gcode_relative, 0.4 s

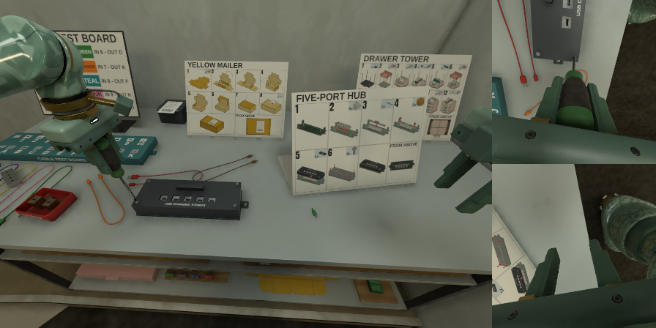R 377 -322 232, 0 0 -100, -100 0 0, 38. L 463 315 192, 0 1 -100, -99 13 0, 29. Base. Camera 175 4 466, 74 4 -68, 5 -100 0

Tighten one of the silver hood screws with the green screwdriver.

T2 G91 G1 X-0.4 Y-0.3 Z-0.1 A-0.3 B0.6 C-51.2 S19.0
